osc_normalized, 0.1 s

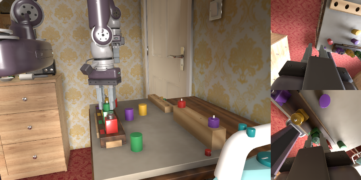R 316 -41 106, 1 1 -100, 89 -47 1, 27. L 409 320 228, 1 0 -100, -1 -100 0, 27. Base. Camera 262 -658 291, 23 95 -22, 97 -25 -4

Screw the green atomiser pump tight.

[0.000, 0.000, 0.000, 0.002, 0.000, -0.334, 1.00, 0.000, 0.000, 0.000, 0.000, 0.000, 0.000, 0.43, 0.000, 0.000, 0.000]
